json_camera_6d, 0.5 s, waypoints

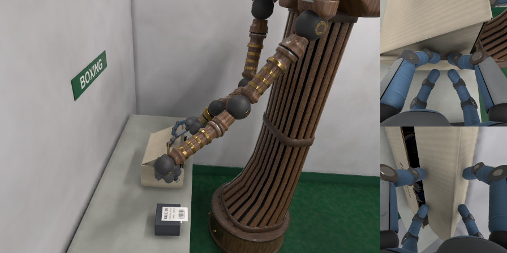R -57 83 1438, -67 62 41, -49 -79 37, 100, tips 0 -59 178, 60 0 178, 0 60 179, -62 -1 179. L -106 219 1332, -1 22 98, 76 -63 15, 30, tips 0 25 179, 25 2 179, 0 -25 179, -25 0 179. Base. Camera 1827, 6 -85 -52
{"right": {"position": [-0.057, 0.083, 1.438], "rotation": [-0.553, -0.046, -0.832, -0.494, -0.786, 0.372], "gripper": 0.100, "thumb": [0.000, -0.059, 0.178], "index": [0.060, 0.000, 0.178], "middle": [0.000, 0.060, 0.179], "ring": [-0.062, -0.001, 0.179]}, "left": {"position": [-0.106, 0.219, 1.332], "rotation": [-0.653, -0.741, 0.158, 0.757, -0.635, 0.153], "gripper": 0.030, "thumb": [0.000, 0.025, 0.179], "index": [0.025, 0.002, 0.179], "middle": [0.000, -0.025, 0.179], "ring": [-0.025, 0.000, 0.179]}, "base": [0.000, 0.000, 0.000]}

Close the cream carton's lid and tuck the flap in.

{"right": {"position": [-0.056, 0.106, 1.452], "rotation": [-0.554, -0.045, -0.831, -0.499, -0.781, 0.375], "gripper": 0.090, "thumb": [0.000, -0.055, 0.178], "index": [0.053, 0.000, 0.178], "middle": [0.000, 0.052, 0.178], "ring": [-0.053, 0.000, 0.178]}, "left": {"position": [-0.104, 0.224, 1.337], "rotation": [-0.656, -0.735, 0.172, 0.755, -0.635, 0.163], "gripper": 0.030, "thumb": [0.000, 0.025, 0.179], "index": [0.023, -0.009, 0.178], "middle": [0.000, -0.025, 0.179], "ring": [-0.026, 0.000, 0.179]}, "base": [0.000, 0.000, 0.000]}
